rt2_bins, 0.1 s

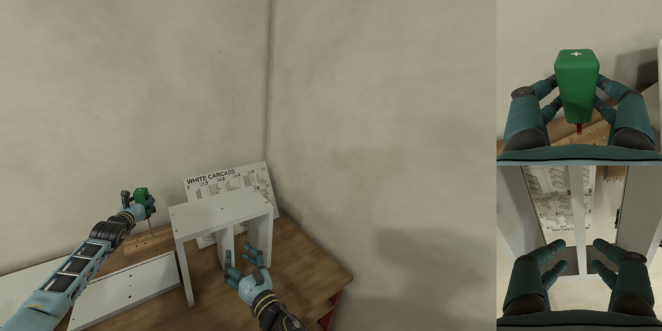R 535 -50 185, 95 32 1, -32 95 6, 37, tips 18 -27 131, 19 27 131, -19 27 131, -19 -26 131. L 823 288 213, 98 -7 -18, -8 -100 -2, 34, tips 20 22 129, 19 -28 131, -19 -27 130, -19 23 130. Base. Head -10 24. Camera 146 -14 644, 90 -15 -41, -17 -99 0

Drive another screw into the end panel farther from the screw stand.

0 128 128 128 128 128 128 168 128 128 128 128 128 128 128 128 128 128 128 128 128 128 127 128 128 128 211 128 128 128 128 128 128 128 128 128 128 128 128 128 128 128 128 128
